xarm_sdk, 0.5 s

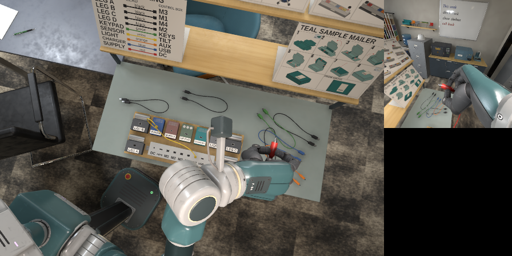R 569 -399 1663, 57 -4 -82, 22 -95 20, 0, tips 17 35 106, 19 56 108, 7 45 62, -11 43 56, -22 42 51. Base. Camera 453 -284 2155, 13 9 -99, 54 -84 -1
arm.set_servo_cartesian([568.9, -398.8, 1663.0, 166.1, -32.5, 20.9])
arm.set_gripper_position(1)
arm.move_thumb(17.1, 35.3, 106.0)
arm.move_index(18.7, 55.9, 107.8)
arm.move_middle(6.6, 44.9, 62.4)
arm.move_ring(-10.6, 43.5, 55.6)
arm.move_little(-21.8, 41.7, 51.0)
base.move(0.0, 0.0, 0.0)

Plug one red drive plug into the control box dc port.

arm.set_servo_cartesian([601.1, -294.7, 1628.5, 168.0, -30.8, 24.5])
arm.set_gripper_position(2)
arm.move_thumb(18.4, 46.4, 100.1)
arm.move_index(21.6, 45.0, 100.9)
arm.move_middle(6.5, 44.9, 62.5)
arm.move_ring(-10.2, 43.3, 55.5)
arm.move_little(-21.3, 41.7, 51.1)
